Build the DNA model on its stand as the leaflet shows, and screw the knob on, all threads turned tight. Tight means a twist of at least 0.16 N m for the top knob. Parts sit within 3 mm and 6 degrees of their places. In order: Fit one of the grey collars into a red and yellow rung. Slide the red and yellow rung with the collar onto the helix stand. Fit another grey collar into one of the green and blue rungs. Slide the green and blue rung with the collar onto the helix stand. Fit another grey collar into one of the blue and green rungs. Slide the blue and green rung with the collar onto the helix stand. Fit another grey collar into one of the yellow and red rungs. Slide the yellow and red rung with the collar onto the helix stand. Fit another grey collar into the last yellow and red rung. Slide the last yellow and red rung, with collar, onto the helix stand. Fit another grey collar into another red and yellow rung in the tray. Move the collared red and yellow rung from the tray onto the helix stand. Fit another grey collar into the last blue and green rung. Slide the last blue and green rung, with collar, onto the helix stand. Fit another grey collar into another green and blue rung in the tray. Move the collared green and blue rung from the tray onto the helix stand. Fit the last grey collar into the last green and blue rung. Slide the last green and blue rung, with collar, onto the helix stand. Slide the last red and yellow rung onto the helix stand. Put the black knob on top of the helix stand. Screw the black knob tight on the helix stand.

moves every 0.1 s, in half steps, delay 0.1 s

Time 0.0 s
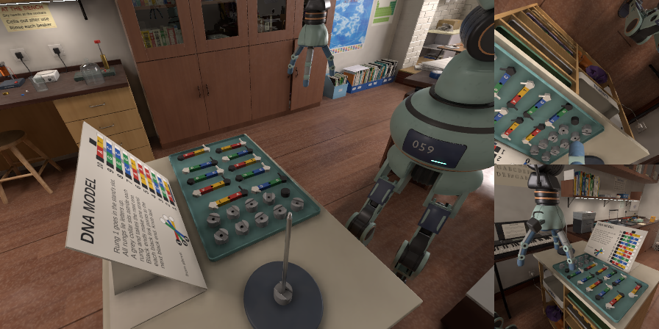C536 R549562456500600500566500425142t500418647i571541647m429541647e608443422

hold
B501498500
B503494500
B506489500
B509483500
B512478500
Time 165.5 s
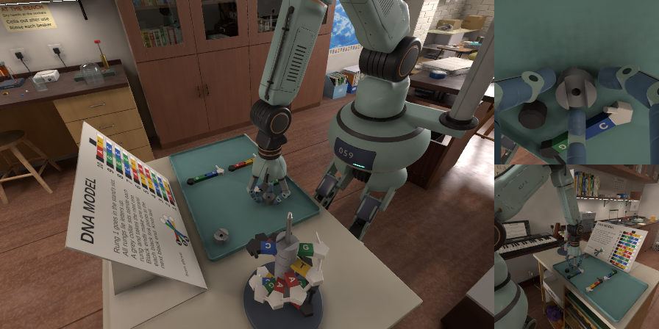C536 R510624377500600500425500566041t500472646i525514647m475514646e543482397

Rt500504500i496498500m504498500
Rt500504500i496498500m504498500
Rt500504500i496498500m504498500
Rt500499500i499499500m500499500
Rt500503499i495497498m504497498
R500496500t500504498i494497497m505497497
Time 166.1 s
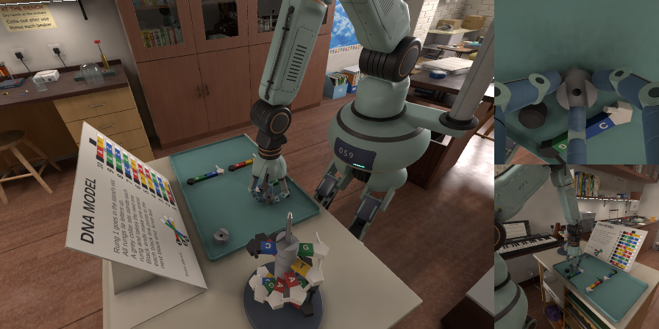C536 R510624377500600500425500566033t500475647i521512647m479512647e543482397

R500488500t500505498i494497497
R501478508500504500500
R503472521500514500500m505497499
R505474539500526500500i495496498
R506482558500538500500
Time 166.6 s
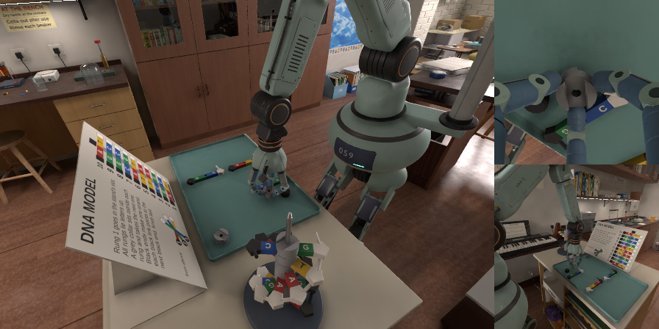C536 R511619381499600500430500571031t500476646i520512646m479512646e546479399

R505492564500540500500
R505506556500536498500
R504512537500526498500
R503512519500512500500
R501508506
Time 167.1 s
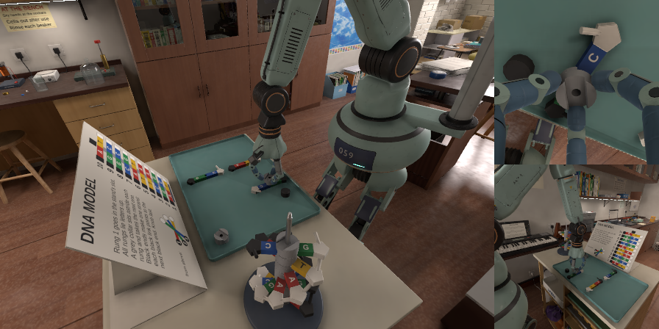C536 R512619394500600500454500589031t500476646i520512646m479512647e545476406

hold
R500502500
hold
hold
R500502500
R500506500
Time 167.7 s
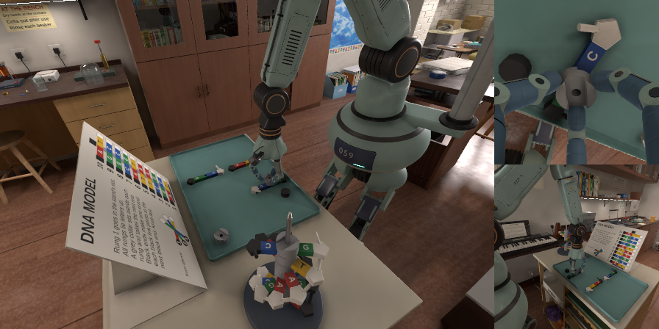C536 R512620394500600500455500589031t500476646i520512646m479512647e545476406

R500510500
R500510500
R500508500i496496498m506497497
R500506500
hold
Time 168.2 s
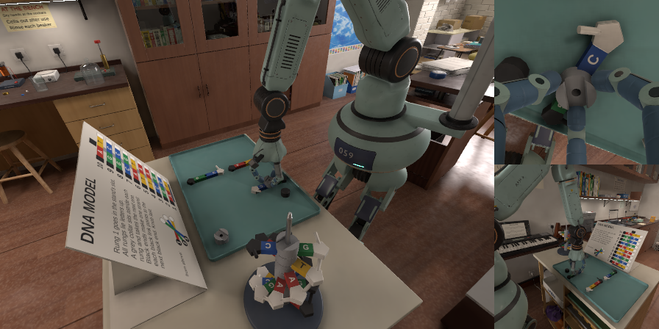C536 R512622395500600500455500589031t500476646i521511646m480512646e543478405

R500500500500498500500
hold
hold
Rt500502499i497499499m502498499
Rt500499500i499500500m500499500
Rt500498500i502501500m498501500
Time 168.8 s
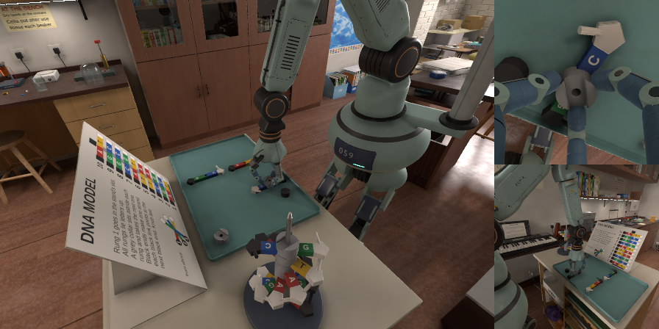C536 R512622395500600500454500589031t500476646i521511646m480512646e543478405

Rt500498500
hold
hold
R500498500i501501500m499501500
R500490500m498501500
R500482498500504500500i501501500
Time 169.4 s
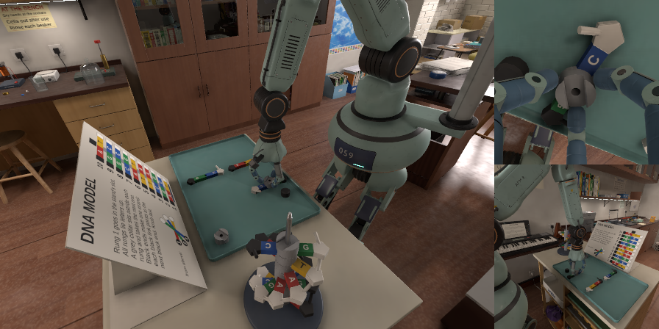C536 R512622394500600500454500589036t500473646i523512646m478513646e543478405

R498474498500512500500
R492476497502530500500i500501500
R485484493502552500500t500499500
R480492488502570498500
R476496486502582498500
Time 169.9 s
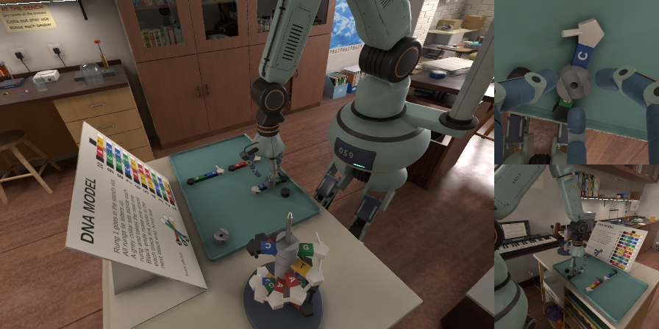C536 R510617393500600501483499598038t500473646i524514646m476514646e546475406

R474500485502586498500
R474500485502590498500
R476502488502586498500
R480506488502572498500
R483506491502554500500
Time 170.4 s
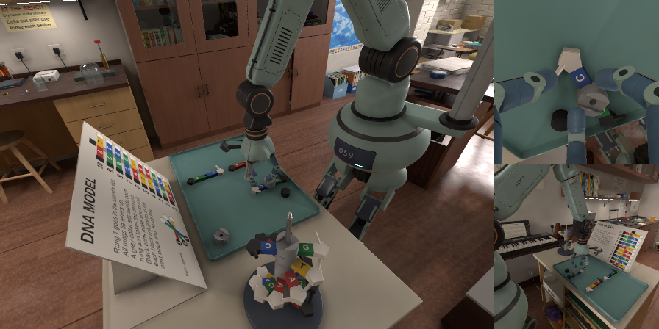C536 R503617389503600502558496581038t500472646i523514646m476514646e543478405

R489508494500532500500
R494508497500514500500
hold
hold
hold
R498506500
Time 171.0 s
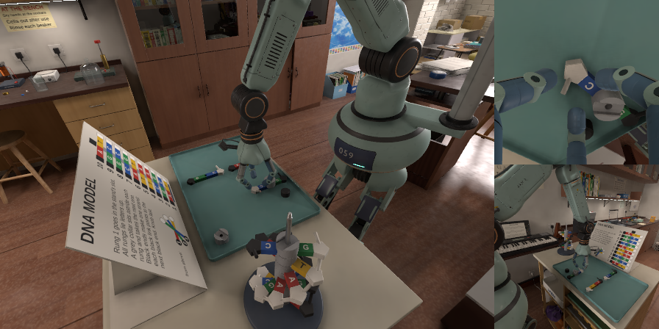C536 R501618388504600502574496567038t500472646i523514646m476514646e541480404

R498516500
R498524500
R500530500
R500526500
R500520500
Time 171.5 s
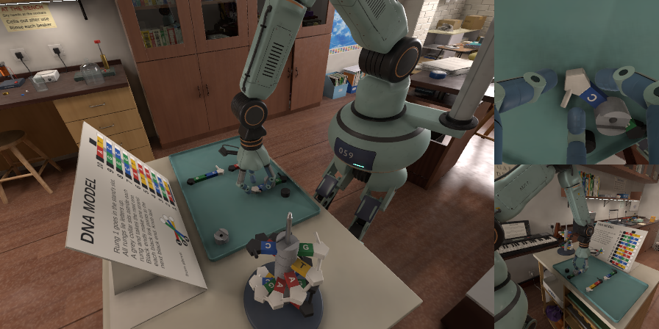C536 R501623388504600502574496567038t500472646i523514646m476514646e538484402

hold
hold
hold
Rt500504500i496498500m503498500
hold
Rt500504500i496498500
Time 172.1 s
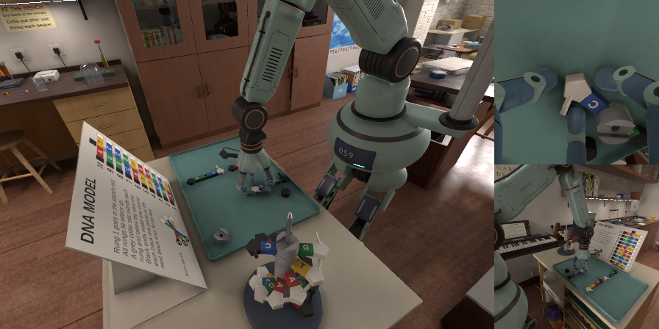C536 R501626388504600502574496567037t500473646i523513646m477513646e537485402

Rt500504500i496498500m503498500
Rt500504500i496498500m503498500
Rt500504500i496498500m503498500
Rt500504500i496497500m503498500
Rt500504500i496497500m503498500
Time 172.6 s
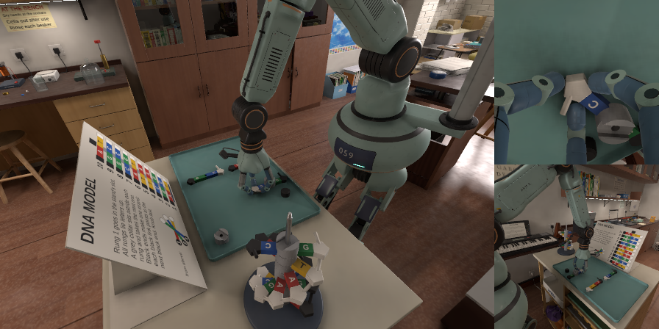C536 R501626388504600502574496567025t500480646i517510647m481510646e537485402

Rt500499500i501500500m503498500
Ri501500499m504498500
Rt500504499i495497498m503499499
Rt500509497i488493495m509496496
hold
Rt500509496i487493494m510495495
R500498500i487492493m510495494
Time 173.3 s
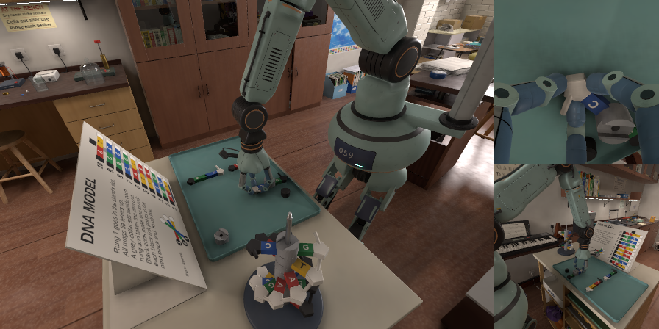C536 R501626388504600502574496567019t500482646i516509647m485508646e537485402

R500492500
R500482500m510495495
R500474500
R500474500
R500480500
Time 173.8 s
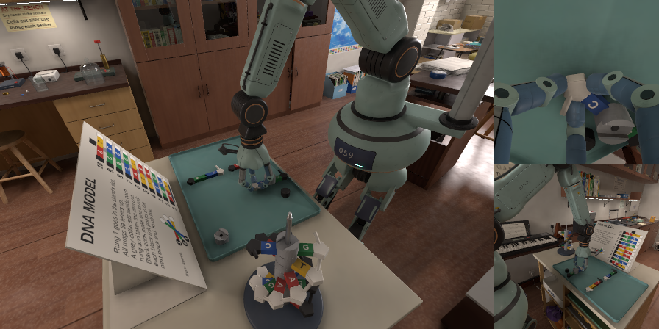C536 R501621388503600502574496567019t500482646i515509647m485508646e539483403

R500488500
hold
hold
R503494494500492500500
R505486485500482500500
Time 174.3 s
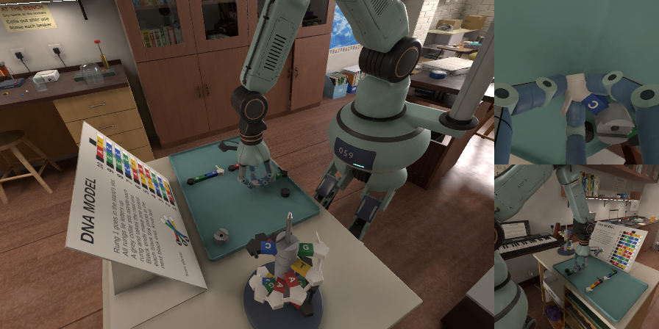C536 R501619388504600502574496567019t500482646i515509647m485508646e540481403

R509474471500464500500m510496495
R511464457500448500500
R518450442502430500500t500509496i486491492
R522442433502416500500t500510495i484490491m512495494
R523436427500406500500t500512495i483489490m514494493
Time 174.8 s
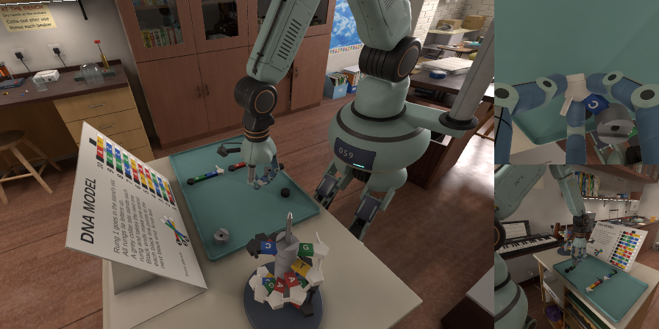C536 R504609377502600504534496594019t500482646i515509647m485508646e547477401

R521436424500404500500i482489490
R523436425500406500500t500512495
R523434423500404500500
R523436425500404498500
R523434425500404500500
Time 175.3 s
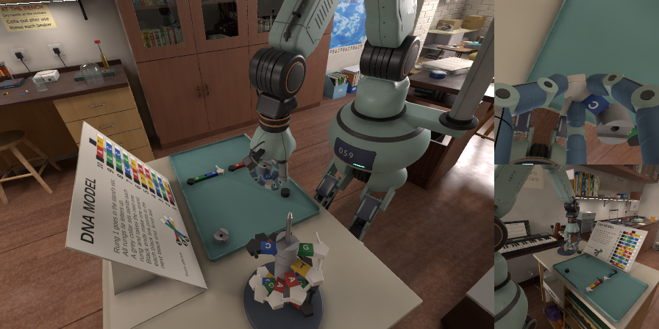C536 R510591356497600504446495584018t500483646i515510647m485508646e559470398

R523436427500406500500
R523434425500406500500
R521434423498402500500
R521436424498402500500
R523436425500404500500
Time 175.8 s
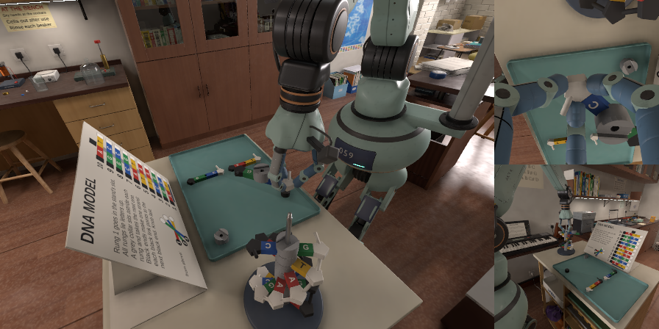C536 R517573335495600500401495509018t500483646i515510647m485508646e566467397

R523436427500406500500
R519446434498416498500i483487489m515495493
R516460444498428498500
R511474457500446500500
R509486471500464500500
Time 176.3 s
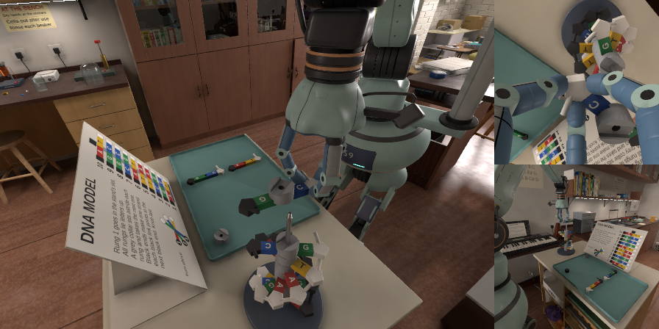C536 R522559317497600496423495436018t500483646i515510647m486508646e568469392

R505496485498480500500
R501502496498492500500
hold
hold
hold
R500504500500502500500
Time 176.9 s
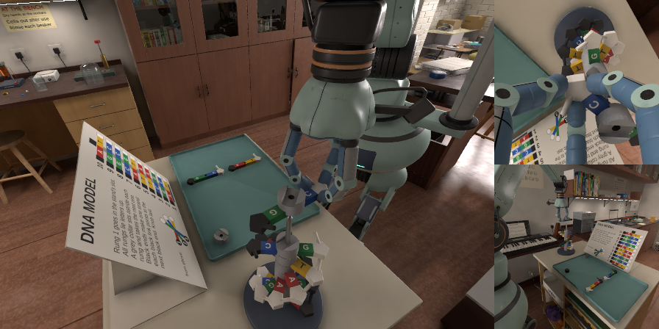C536 R523558314498600495432495426018t500483646i515509647m486508646e567471390

R500508500
R500510502500502502500
R500512502i481488489
R500510500
R500510500
